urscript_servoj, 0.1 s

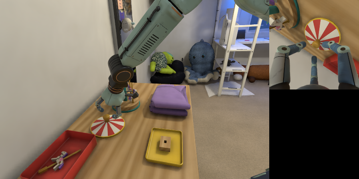R joints 0 45 82 -43 24 -49, 663 -70 103, 41 -28 -87, 13 96 -24, 52, tips 0 -34 147, 29 17 147, -29 17 147. Torso joints 254. Base. Camera 380 436 464, 27 -86 -43, -96 -27 -7
servoj([0.0021, 0.7905, 1.4379, -0.7451, 0.4168, -0.8611])
rq_move(162)
set_thumb([0.000, -0.034, 0.147])
set_index([0.029, 0.017, 0.147])
set_middle([-0.029, 0.017, 0.147])
set_torso([0.254])
set_base([0.000, 0.000, 0.0000])

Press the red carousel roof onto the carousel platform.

servoj([-0.0062, 0.7932, 1.4559, -0.8019, 0.3705, -0.8275])
set_index([0.030, 0.017, 0.146])
set_middle([-0.029, 0.017, 0.146])
set_base([0.000, 0.000, 0.0001])
